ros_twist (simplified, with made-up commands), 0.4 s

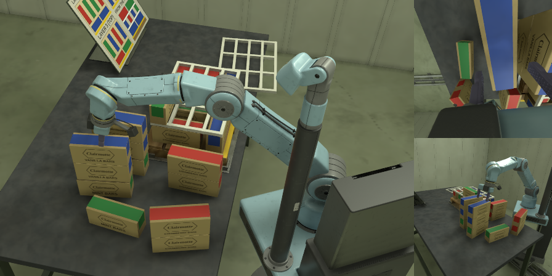R 349 608 996, 7 15 -99, 93 -36 1, 72. Base. Camera -735 663 2072, 66 -24 -71, -31 -95 3

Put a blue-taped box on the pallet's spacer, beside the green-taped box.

twist: {linear: {x: 0.005, y: -0.008, z: -0.074}, angular: {x: 0.00, y: 0.00, z: -0.02}}
gripper: {position: 0.072}
cmd_vel: {linear: {x: 0.000, y: 0.000}, angular: {z: 0.000}}
